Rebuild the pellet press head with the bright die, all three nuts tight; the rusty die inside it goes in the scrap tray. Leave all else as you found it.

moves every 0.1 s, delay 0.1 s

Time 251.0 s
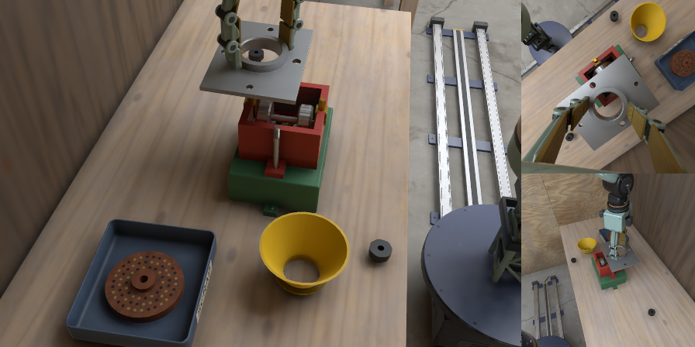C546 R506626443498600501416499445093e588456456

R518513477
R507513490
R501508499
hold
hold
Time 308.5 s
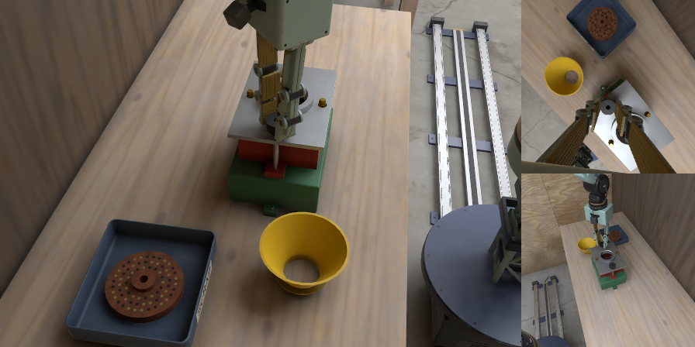C546 R508638414500600500449500586045e581464440

R500500500
hold
R500499500500491500500
R500499500500475500500
R500500500500464500500
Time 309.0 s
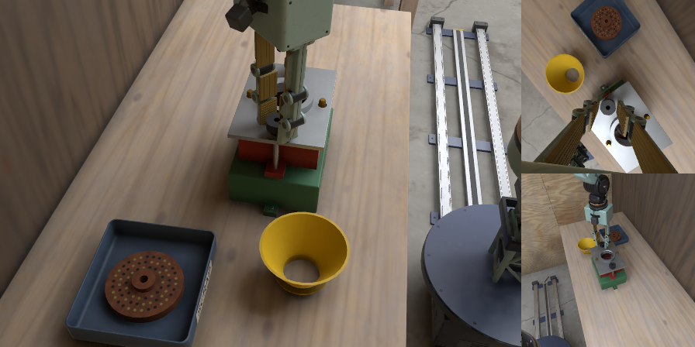C546 R509637414500600500434500575045e581464440

R500501500500461500500
R500500500500460500500
R500499500500461500500
R500500500500461500500
R500500500500461500500
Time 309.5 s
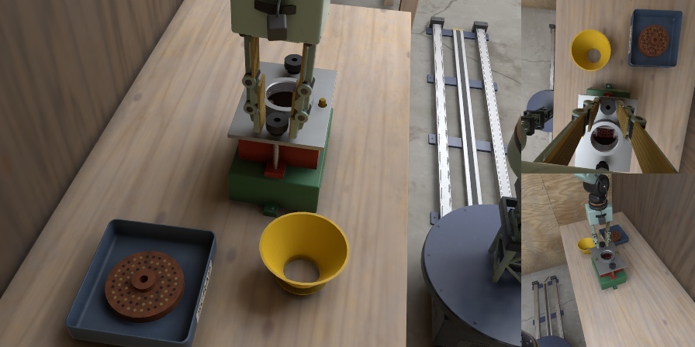C546 R509637414500600500401500510045e582464440

R500500500500461500500
R500500500500461500500
R500500500500461500500
R500500500500461500500
R500500500500461500500
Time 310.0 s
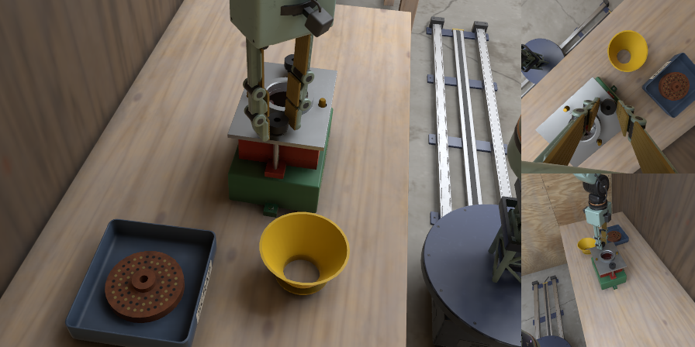C546 R509637414500600500421500439045e582464440

R500500500500461500500
R500500500500461500500
R500500500500461500500
R499500500500461500500
R500500500500461500500
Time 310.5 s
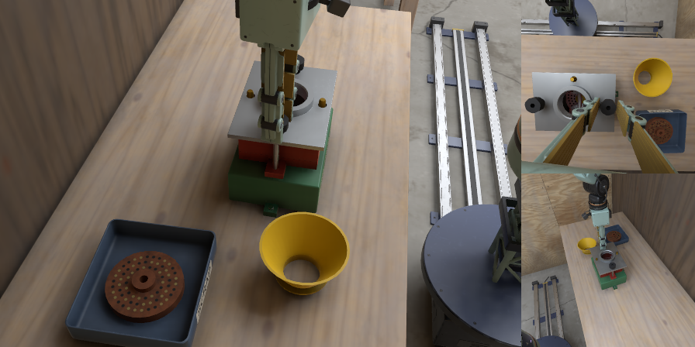C546 R508637414500600500483500401045e582464440

R500500500500460500500
R500500500500461500500
R500500500500461500500
R500500500500461500500
R500499500500460500500
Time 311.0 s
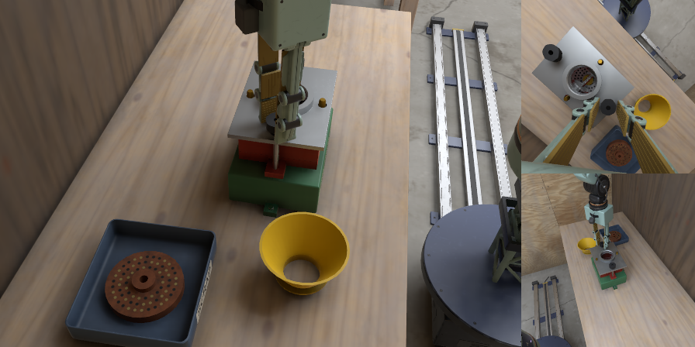C546 R509637414500600500555500417045e582464440

R500500500500460500500
R500500500500461500500
R500500500500461500500
R500500500500461500500
R500500500500461500500
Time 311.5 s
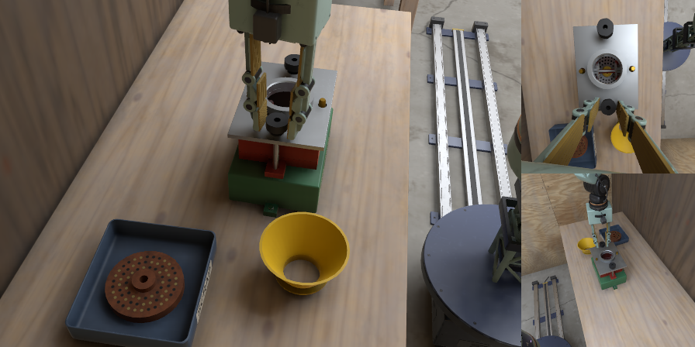C546 R508637414500600500597500478045e581464440

R500500500500461500500
R500500500500461500500
R500500500500461501500
R500500500500460501500
R501499500500461500500
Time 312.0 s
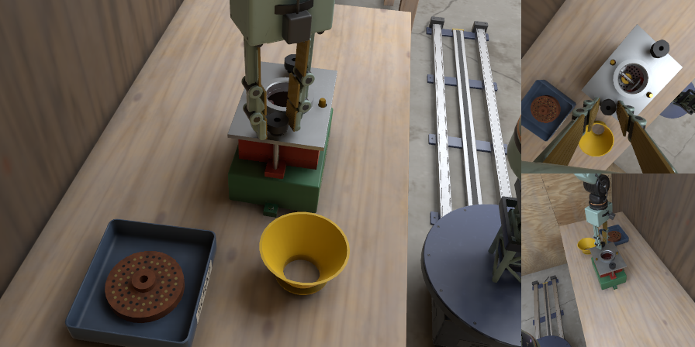C546 R508637414500600500586500551045e582463440

R500500500500461500500
R500500500500461500500
R500500500500461500500
R500500500500461500500
R500500500500461500500
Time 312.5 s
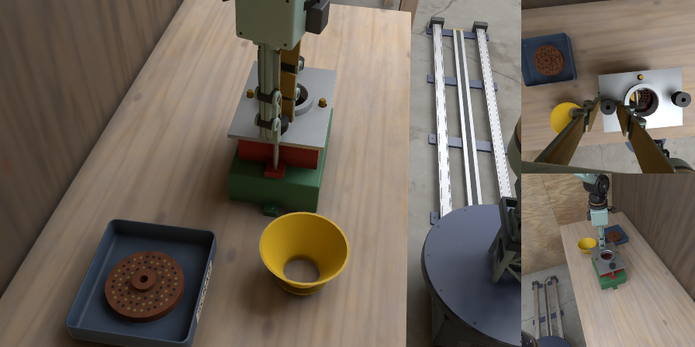C546 R509637414500600500528500596045e582463440

R500500500500461500500
R500500500500470500460
R500500500500486500460
R500500500500497500460
hold
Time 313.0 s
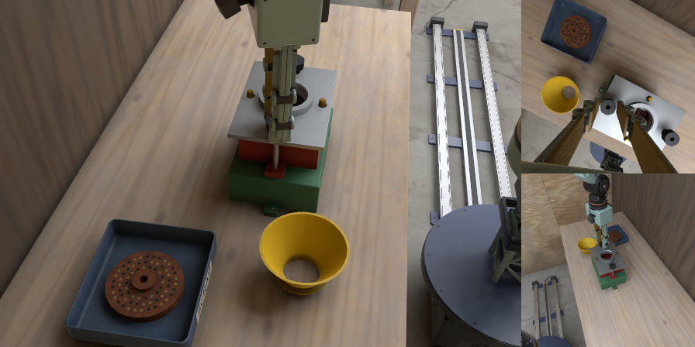C546 R509637414500600500486500599035e582464440

R500500500500500500465
hold
R500500500500509500500
R500500500500525500500
R500500500500536500500
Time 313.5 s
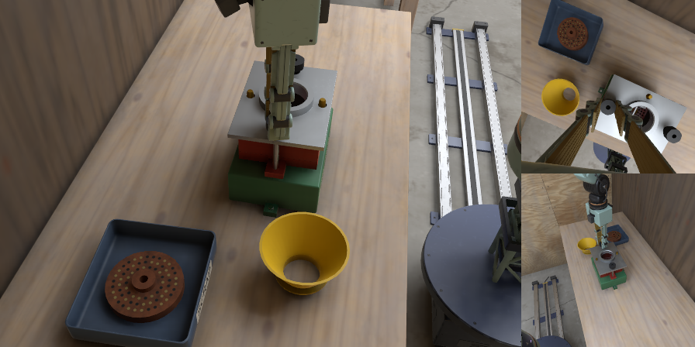C546 R509637414500600500504500600034e582463440

R500500500500539500500
R500500500500540500500
R500500500500540500500
R500500500500539500500
R500500500500539500500
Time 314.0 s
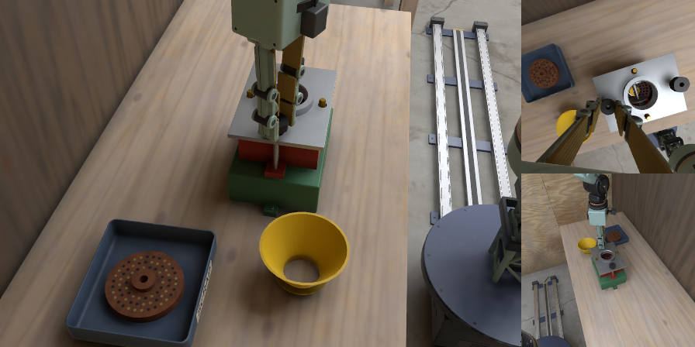C546 R509637414500600500571500570034e582463440

R500500500500539500500
R500500500500539500500
R500500500500539500500
R500500500500539500500
R500500500500540500500
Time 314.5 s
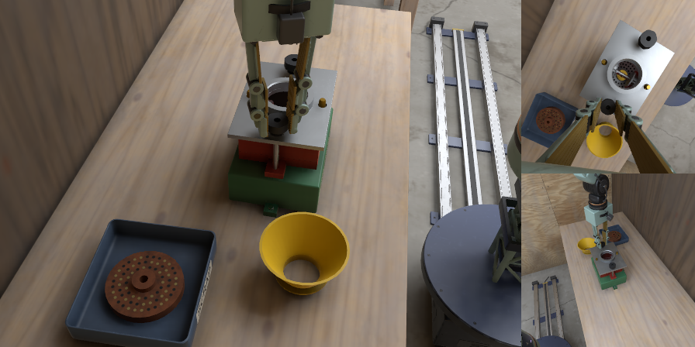C546 R508637414500600500600500503034e582463440

R500499500500540500500
R500499501500539500500
R500499501500539500500
R500499500500539500500
R500499500500539500500
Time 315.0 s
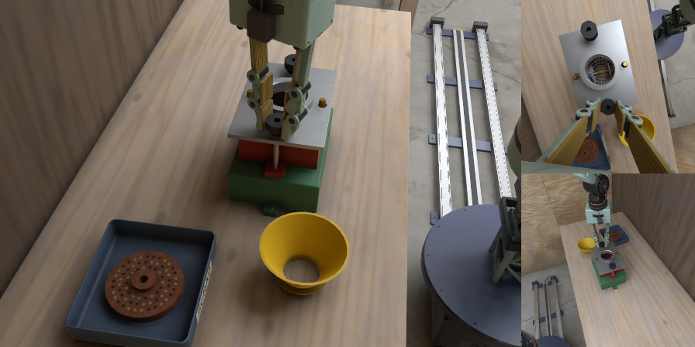C546 R508637414500600500575500434034e582464439

R500499500500539500500
R500499500500540500500
R500499500500539500500
R500499500500539500500
R500499501500540500500
